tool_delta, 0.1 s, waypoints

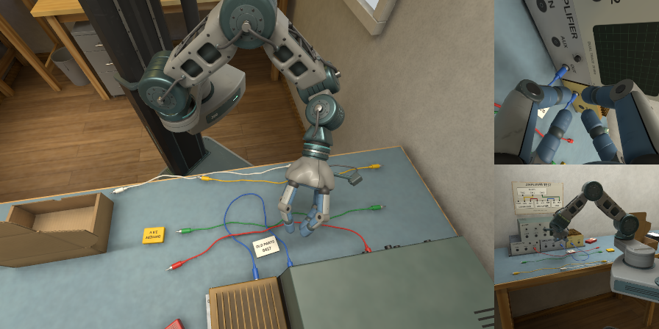R 112 525 159, -22 57 -79, -79 -58 -19, 25, tips 0 -22 158, 22 0 157, 0 22 157, -22 0 157. Base. Camera 664, -1 85 53, 100 1 0

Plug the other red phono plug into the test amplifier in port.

R474542517492488510501t500500500i501500500m500501500r499500500 B500500499
